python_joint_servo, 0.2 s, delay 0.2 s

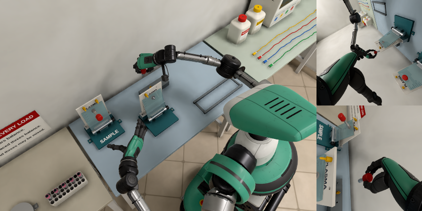R joints 97 15 -59 75 50 -77 4, 671 1 269, 35 -19 -92, 73 67 14, 22, tips 15 28 124, 24 65 125, 6 65 125, -10 41 57, -21 41 52. L joints 100 109 -72 121 155 -44 -136, 469 327 327, 95 -18 -25, 19 98 1, 96, tips 15 27 114, 21 -121 115, 4 -122 115, -13 -122 112, -28 -117 92. Torso joints 199. Base. Camera 79 531 1201, 36 -38 -85, -76 -65 -3
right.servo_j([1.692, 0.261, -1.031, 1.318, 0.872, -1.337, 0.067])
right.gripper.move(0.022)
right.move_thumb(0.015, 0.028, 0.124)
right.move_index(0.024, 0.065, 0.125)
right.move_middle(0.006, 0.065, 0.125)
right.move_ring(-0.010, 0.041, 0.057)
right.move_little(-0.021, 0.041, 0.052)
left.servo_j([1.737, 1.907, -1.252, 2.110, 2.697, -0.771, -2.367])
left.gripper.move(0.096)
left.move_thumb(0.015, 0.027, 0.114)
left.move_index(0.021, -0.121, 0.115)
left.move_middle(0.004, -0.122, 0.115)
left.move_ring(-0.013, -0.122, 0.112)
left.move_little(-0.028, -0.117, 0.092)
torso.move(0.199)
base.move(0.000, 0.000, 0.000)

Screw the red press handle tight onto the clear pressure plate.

right.servo_j([1.769, 0.305, -1.042, 1.577, 0.825, -1.429, 0.017])
right.gripper.move(0.007)
right.move_thumb(0.017, 0.047, 0.119)
right.move_index(0.022, 0.055, 0.122)
right.move_middle(0.006, 0.055, 0.121)
right.move_ring(-0.011, 0.042, 0.056)
right.move_little(-0.021, 0.042, 0.051)
left.servo_j([1.737, 1.908, -1.252, 2.111, 2.696, -0.772, -2.366])
left.move_thumb(0.015, 0.028, 0.113)
left.move_ring(-0.013, -0.123, 0.112)
left.move_little(-0.029, -0.118, 0.092)
